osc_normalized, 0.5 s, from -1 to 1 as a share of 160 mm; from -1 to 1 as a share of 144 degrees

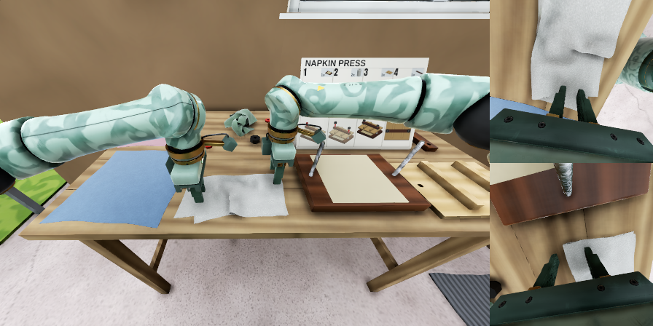R 578 -109 26, -1 -1 -100, -100 2 1, 49. L 508 95 35, 0 0 -100, -100 -1 0, 21. Base. Head -3 41. Camera 247 -4 360, 75 -4 -66, -5 -100 0

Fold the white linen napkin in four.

[-0.010, 0.000, -0.052, 0.000, 0.000, 0.000, 0.10, -0.137, -0.050, -0.112, 0.000, 0.000, 0.000, 0.61, 0.000, 0.000, 0.000, 0.000, 0.000]
